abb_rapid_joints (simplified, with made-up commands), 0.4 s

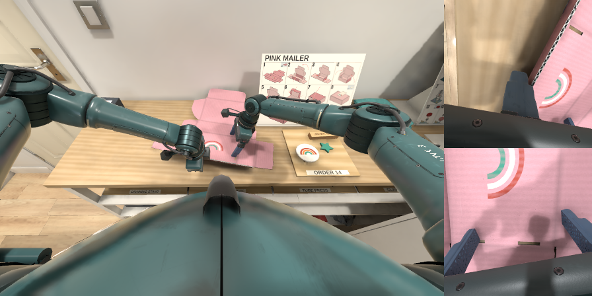R joints 71 19 -95 64 92 -60 -49, 536 -50 837, 0 31 -95, 100 2 1, 110. L joints 88 25 -120 109 -123 62 6, 428 83 862, 30 0 -95, 95 -2 30, 0. Torso joints 452. Base. Head 0 53. Camera 101 0 1372, 61 0 -79, 0 -100 0
T_ROB_R: MoveAbsJ [71.3,19.2,-95.5,64.5,92.3,-59.6,-49.0], v10, fine, tool0;
T_ROB_R: g_MoveTo 109.7;
T_ROB_L: MoveAbsJ [87.8,25.0,-120.0,108.9,-122.7,62.3,6.0], v10, fine, tool0;
T_ROB_L: g_MoveTo 0.0;
Set_torso [452.4];
Set_base [0.0,0.0,0.0];
Set_head [-0.1,52.8];

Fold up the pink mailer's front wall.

T_ROB_R: MoveAbsJ [70.6,18.8,-95.6,63.8,92.4,-59.0,-49.1], v20, fine, tool0;
T_ROB_R: g_MoveTo 110.0;
T_ROB_L: MoveAbsJ [89.9,25.8,-120.8,116.6,-124.4,65.4,12.1], v100, fine, tool0;
T_ROB_L: g_MoveTo 0.9;
Set_base [-0.2,0.1,0.0];
Set_head [-0.2,52.7];
